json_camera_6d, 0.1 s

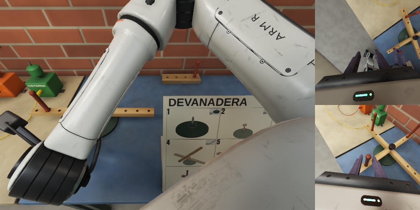R -259 108 390, -52 11 85, 68 -55 49, 37. L -443 93 129, 0 67 75, 45 -67 59, 54. Base. Head -31 48. Camera 502, 0 -67 -74
{"right": {"position": [-0.259, 0.108, 0.390], "rotation": [-0.519, -0.829, -0.208, 0.681, -0.548, 0.486], "gripper": 0.037}, "left": {"position": [-0.443, 0.093, 0.129], "rotation": [-0.893, -0.336, 0.299, 0.450, -0.666, 0.594], "gripper": 0.054}, "base": [0.000, 0.000, 0.000], "head": [-0.542, 0.839]}

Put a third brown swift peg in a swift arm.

{"right": {"position": [-0.259, 0.108, 0.390], "rotation": [-0.519, -0.829, -0.208, 0.681, -0.548, 0.486], "gripper": 0.042}, "left": {"position": [-0.443, 0.093, 0.129], "rotation": [-0.893, -0.336, 0.299, 0.450, -0.666, 0.594], "gripper": 0.054}, "base": [0.000, 0.000, 0.000], "head": [-0.541, 0.839]}
